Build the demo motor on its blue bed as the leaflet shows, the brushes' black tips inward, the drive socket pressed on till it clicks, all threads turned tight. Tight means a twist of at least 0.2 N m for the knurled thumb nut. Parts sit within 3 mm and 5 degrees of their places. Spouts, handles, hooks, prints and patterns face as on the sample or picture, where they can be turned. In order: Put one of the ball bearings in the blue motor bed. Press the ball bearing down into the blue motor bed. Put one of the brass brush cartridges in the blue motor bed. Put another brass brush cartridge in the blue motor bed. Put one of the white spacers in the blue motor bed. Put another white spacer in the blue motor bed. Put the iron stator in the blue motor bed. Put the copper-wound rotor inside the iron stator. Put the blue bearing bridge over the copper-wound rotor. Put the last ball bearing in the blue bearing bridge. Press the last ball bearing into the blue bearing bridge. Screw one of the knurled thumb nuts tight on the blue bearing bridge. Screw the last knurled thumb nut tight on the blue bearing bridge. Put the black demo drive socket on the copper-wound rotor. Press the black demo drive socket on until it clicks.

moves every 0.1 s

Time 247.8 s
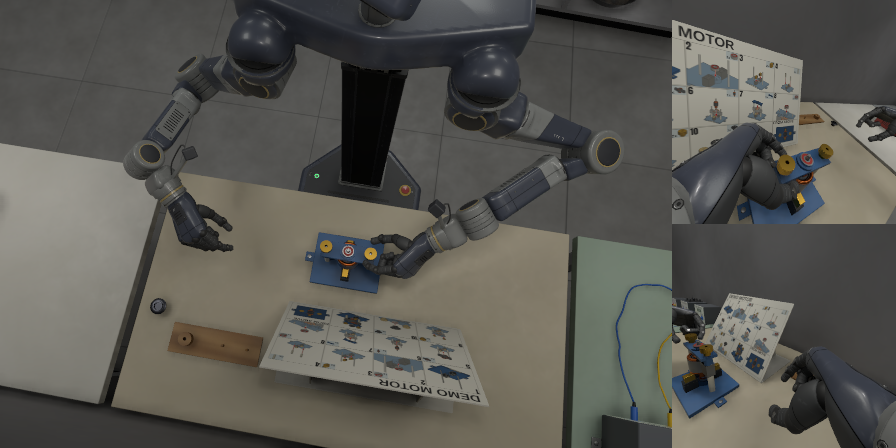C574 R436751316561578483517467407023t515521624i515573626m506543574r490541566l479539559e411752417 L516753308422557526531499595022t515479624i515427626m506457574r490460566l478461559e633729357

L500498502e501500503
L500499500500499500500
hold
hold
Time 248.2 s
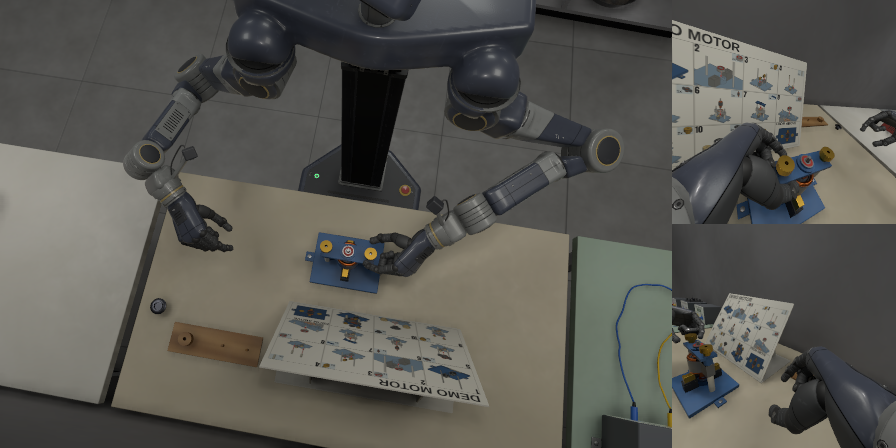C574 R436751316561578483517467407023t515521624i515573626m506543574r490541566l479539559e411752417 L516753307422557524529499596022t515479624i515427626m506457574r490460566l478461559e633729358

L501500499
L502500496
L502499496
hold
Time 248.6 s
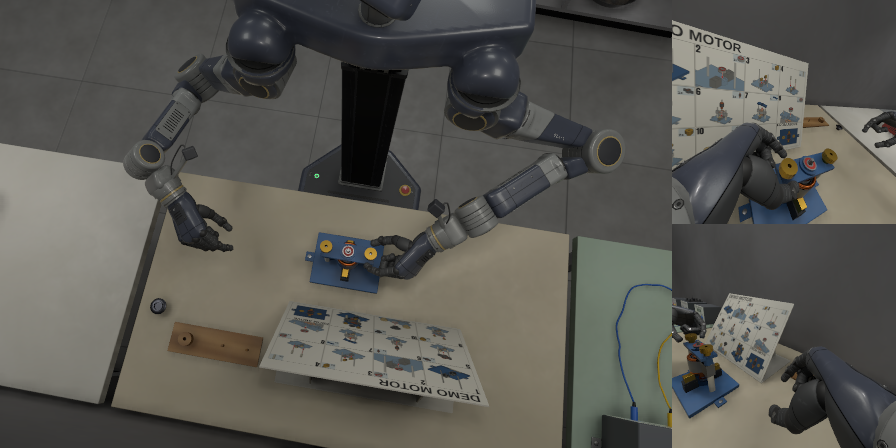C574 R436751316561578483517467407023t515521624i515573626m506543574r490541566l479539559e411752417 L517753306422557524529499596022t515479624i515427626m506457574r490460566l478461559e633728357

L501500500
hold
Lt500499500i500501500
Lt500495500i500505500
L500499501
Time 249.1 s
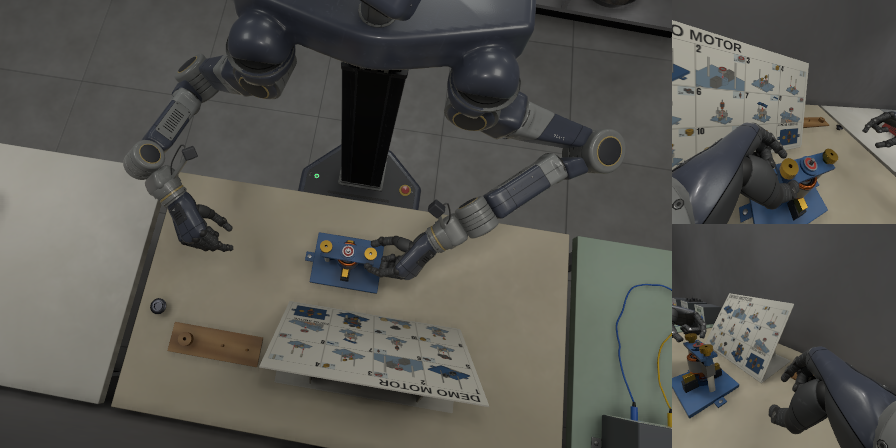C574 R436751316561578483517467407023t515521624i515573626m506543574r490541566l479539559e411752417 L517753306422557524529499596020t515478624i515428626m506457574r490460566l478461559e633728357

Lt500495500i500506500
Lt500496500i500506500
Lt500496500i500506500
Lt500501500i500506500
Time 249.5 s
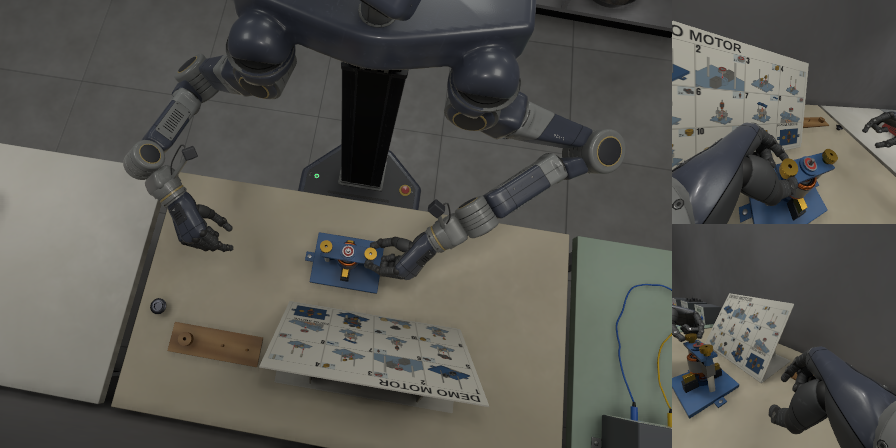C574 R436751316561578483517467407023t515521624i515573626m506543574r490541566l479539559e411752417 L517753306422557524529499596013t515474625i515435626m506457574r490460566l478461559e633728357

Lt501492498i501509498m500500499
Lt502476492i503522491m500500497r500500498l501500498
Lt504463485i506533483r500500497
Lt504461482i507535481m500500497r500500497l501500497
Li507535481m500500497r500500497
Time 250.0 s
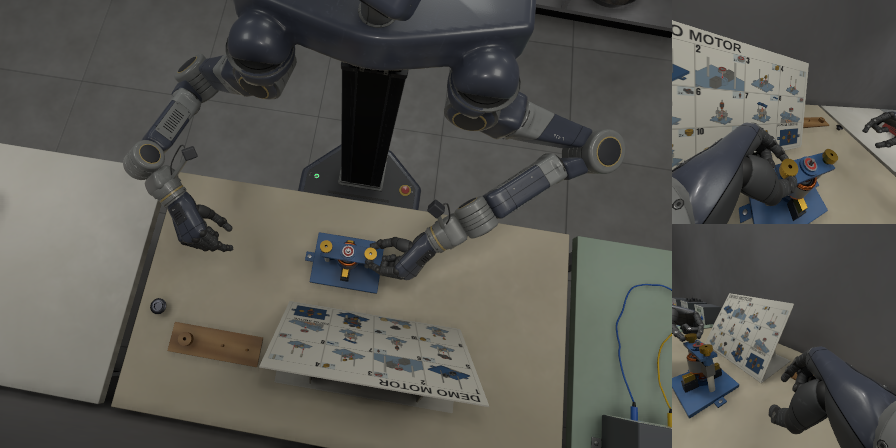C574 R436751316561578483517467407023t515521624i515573626m506543574r490541566l479539559e411752418 L517753306422557524529499596010t515472624i516438625m506456571r490460563l479461557e633728357

Lm500500497r500500497l501500498
Lm500500497r500500497l500500498
Li507536481m500500497r500500497l500500498
hold
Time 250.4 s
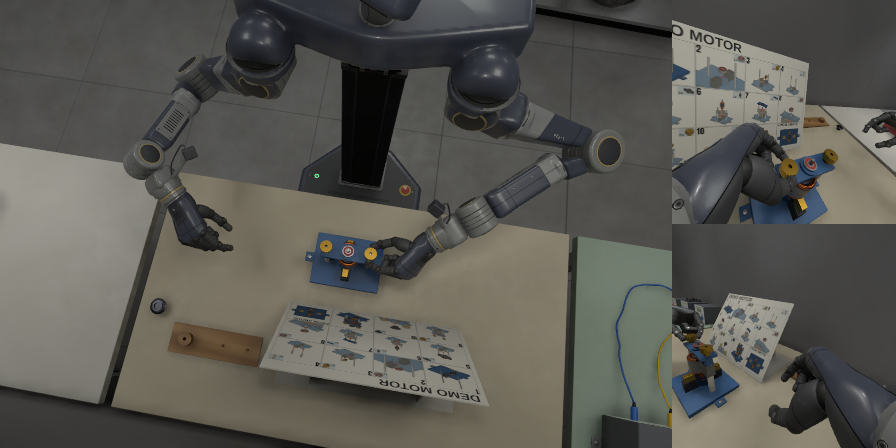C574 R436751316561578483517467407023t515521624i515573626m506543574r490541566l479539559e411752417 L517753306422557524529499596010t515472624i515437625m506456567r490460559l479461554e633728357

Lm500500497r500499497l500499498
hold
L500500500500505500500m500500497l500499498e500498495
L500501499500513500500e496503490
L499500498500518500500m500499498r499499499l500499499
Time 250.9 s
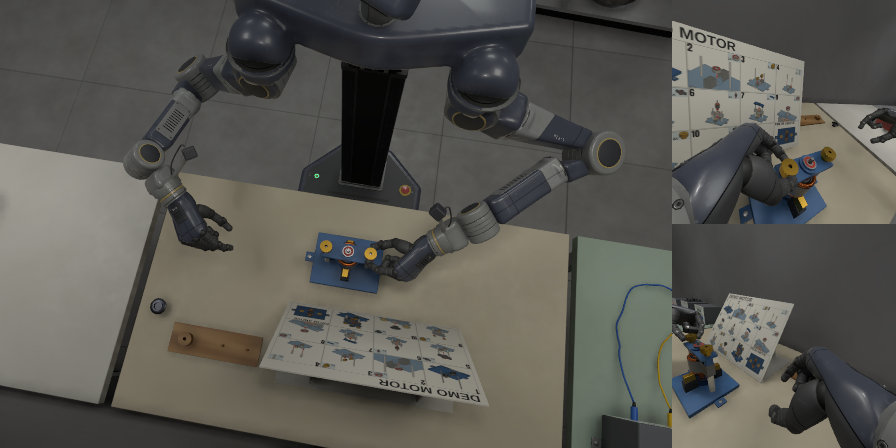C574 R436751316561578483517467407023t515521624i515573626m506543574r490541566l479539559e411752417 L517753305424557531537499593010t516472624i515438625m506456564r490459557l478459552e632729355

L498500498500520500500
L499499500499515500500
Li507534482r500498499
L498499503500502500500
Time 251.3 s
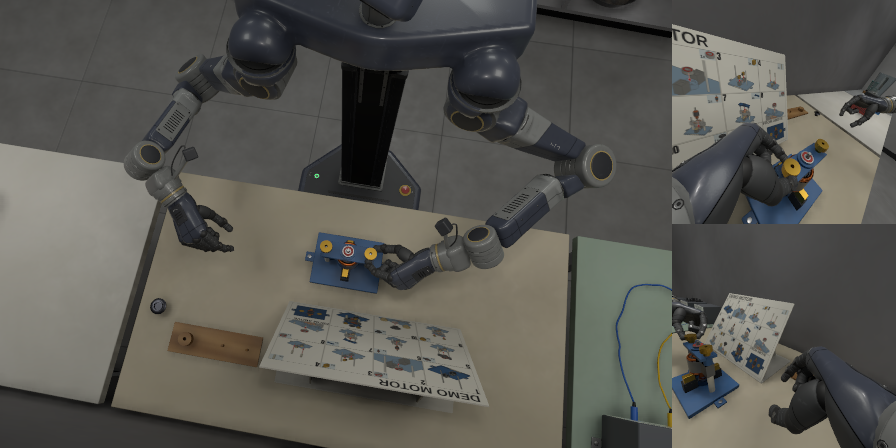C574 R436751315561578483517467407023t515521624i515573626m506543574r490541566l479539559e411752417 L517753305431558545555500584010t516472624i515438625m506455562r490458556l478459551e629732350

hold
hold
L497500503500506500500
L495500503500514500500
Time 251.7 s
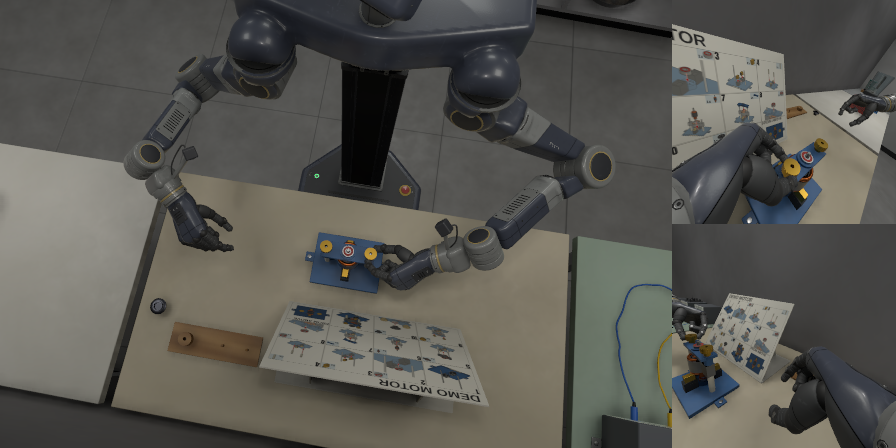C574 R436751316561578483517467407023t515521624i515573626m506543574r490541566l479539559e411752418 L517753305432558546556500583010t516472624i515438625m506455562r490457556l478459551e628733349

L494499503501519500500
L494499504501520500500
L494499505500516501500
hold
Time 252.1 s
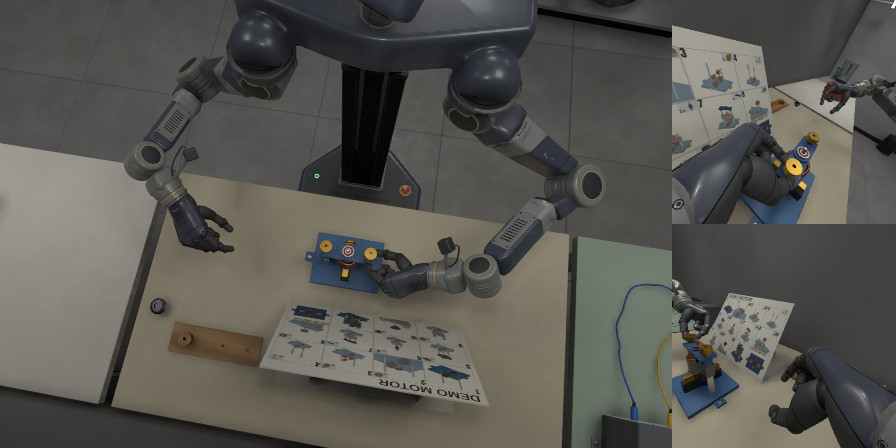C574 R436751315561578483517467407023t515521624i515573626m506543574r490541566l479539559e412752418 L517753304446557562576500565007t513469623i516440624m506455562r490457556l478459551e623735340

L494499509500503500500
hold
L498499502500500500500
hold
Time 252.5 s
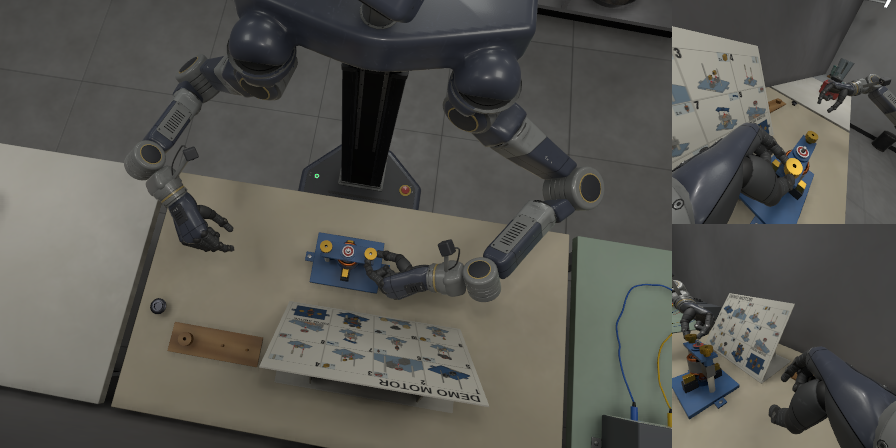C574 R436751315561578483517467407023t515521624i515573626m506543574r490541566l479539559e412752418 L517753303447557562576500565001t512465622i516443623m506455562r490457556l478459551e623735339

Lt508470487i506530485
Lt507474489i505526487m500500501
Lt506477491i504524489r500500501
Lt503487496i502513495
Lt500499499i500501499m500500499r500500499
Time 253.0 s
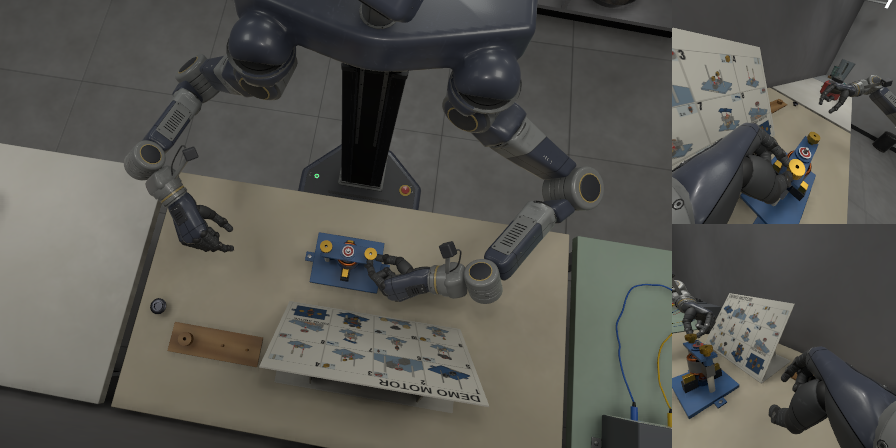C574 R436751315561578483517467407023t515521624i515573626m506543574r490541566l479539559e412752418 L518752303447557562576500565000t511464622i516444624m506455563r490457556l478459551e622735339

Lt500501500i499499500m500500499r500500499
Lt501503500i500498500
Lt501503500i500497500
Lt503508501i500493500m500500502r500501502l500501501
